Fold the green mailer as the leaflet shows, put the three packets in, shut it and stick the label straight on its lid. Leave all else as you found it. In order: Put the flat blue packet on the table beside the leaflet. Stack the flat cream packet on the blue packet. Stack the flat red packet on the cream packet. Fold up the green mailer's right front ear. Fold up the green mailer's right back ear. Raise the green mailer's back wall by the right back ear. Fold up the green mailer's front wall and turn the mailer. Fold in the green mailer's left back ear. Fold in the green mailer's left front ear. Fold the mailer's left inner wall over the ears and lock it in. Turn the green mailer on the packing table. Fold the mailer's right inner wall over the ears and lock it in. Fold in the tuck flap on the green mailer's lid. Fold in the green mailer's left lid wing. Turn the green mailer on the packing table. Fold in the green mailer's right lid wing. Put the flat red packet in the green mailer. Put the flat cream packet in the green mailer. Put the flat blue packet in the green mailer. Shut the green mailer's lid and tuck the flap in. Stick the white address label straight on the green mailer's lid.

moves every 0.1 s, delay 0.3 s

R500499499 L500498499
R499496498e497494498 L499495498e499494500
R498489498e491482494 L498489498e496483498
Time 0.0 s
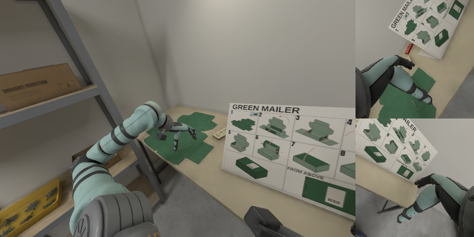C528 R539569258500600500587500548081t513490603i518589604m503590605e576509202 L488581345500600500413500452081t513510603i518411604m503411605e402566319 E562521

R498481497501500499500e488472491 L498482498501500499500e494472498
R498476497e487467490 L498476498e494466499
R498473498e486465489 L498471497e496463501
R499476499e489471492 L500475498e498468502
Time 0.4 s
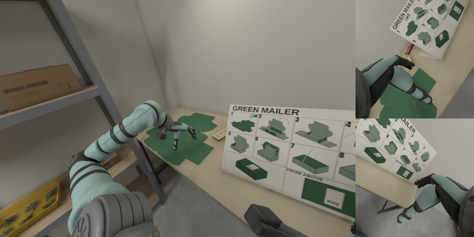C528 R540568259500600500588500548081t513490603i518589604m503590605e575507201 L489580345500600500412500452081t513510603i518411604m503411605e402565319 E562521

R501479499e491475494 L501479499e498473502
R502480499e492475494 L501480500e498474502
R501479499e491475495 L500479499e498473501
R499479499e491476495 L500478498e498474501
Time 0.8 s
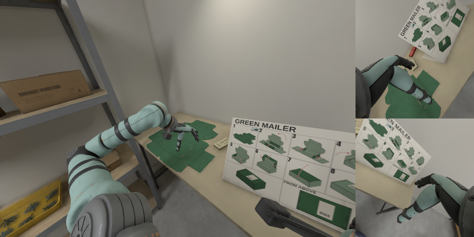C526 R547570262501600500588499548081t513490603i518589604m503590605e576505200 L497582349501600500412501452081t513510603i518411604m503411605e408562323 E562521

R499481498e493479496 L499480498e499477502
R500481498e493479497 L500481499e499478502
R501481499e493477497 L501481500e500476502
R501485499e493478499 L501484499e499476502
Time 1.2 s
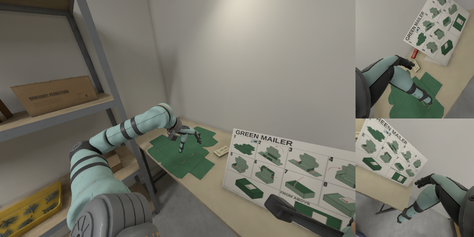C525 R552571265501600500588499547081t513490603i518589604m503590605e577504199 L503584352501600500412501453081t513510603i518411604m503411605e412561327 E562521

R501491499500500501500e494484501 L500490499500500501500e499483501
Re497493501
hold
hold
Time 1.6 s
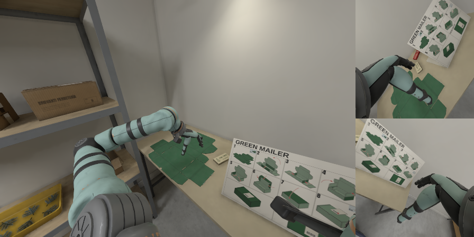C524 R558575267500600500588499547081t513490603i518589604m503590605e579504200 L508587355500600500412500453081t513510603i518411604m503411605e417561331 E562521

hold
hold
R499498498 L494510511504506500500t500496501i500504501m500504500
L489522525508512501500m500505500
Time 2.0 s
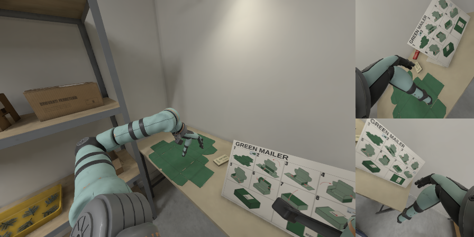C524 R558576268500600500588500547081t513490603i518589604m503590605e578503200 L509588355500600500412500453081t513510603i518411604m503411605e417560331 E562521

L488526530510514501500t500496501i500505501m500505500
L488527531510514501500t500495501m500501500
L488527530510514501500t500490501i500505501m500501500
L488526529510515501500t500499500i500500499m500501500
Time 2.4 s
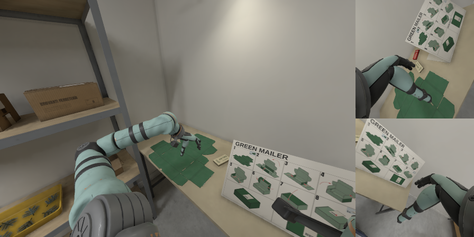C524 R558576268500600500588500547081t513490603i518589604m503590605e579503201 L506595363499600508407502464080t513507604i518415605m504414605e416565330 E562521

L488525529510514501500i500499500
L488526530511514501500
L487526530511514501500i500499500
L488524528510513501500
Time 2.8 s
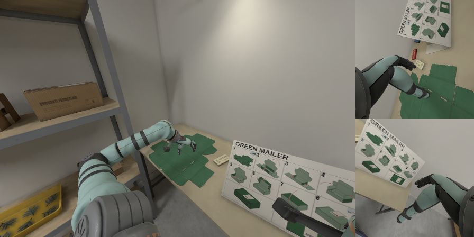C524 R558576268500600500588500547081t513490603i518589604m503590605e579503200 L501608378502598522401505486072t513501605i518418606m504416605e416576328 E562521

L493514516506508501500
hold
hold
hold
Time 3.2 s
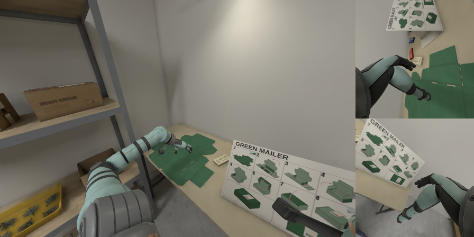C524 R558576268500600500588500547081t513490603i518589604m503590605e579503200 L496620391506594534400504506076t513504605i518417605m504416605e420586327 E562521

L499497499
hold
B500502498
B498507491
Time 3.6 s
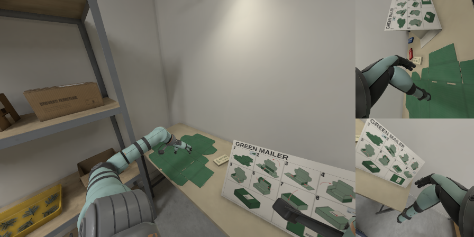C524 R558576268500600500588500547081t513490603i518589604m503590605e579503200 L496620391506593535400504507076t513505605i518417605m504416605e421587328 E562521

B496514481
B494522470
B492529461
L498500501 B491535452
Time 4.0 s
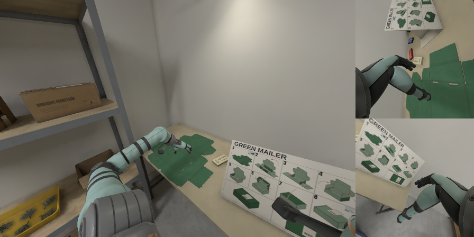C524 R558576268499600500588500547081t513490603i518589604m503590605e578503201 L495620392506593535400503507076t513505605i518417605m504416605e419587327 E562521

B490541445
B489547438
B489551432
B488554428
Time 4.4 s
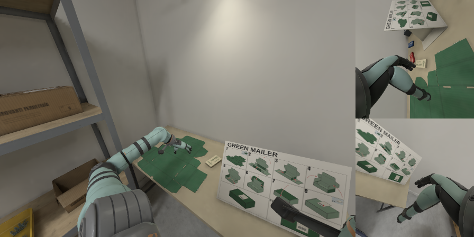C524 R558576268500600500588500547081t513490603i518589604m503590605e580503201 L496620392506593535400504507076t513505605i518417605m504416605e420587325 E562521

B488556425
B488558423
B487558422
B487557423
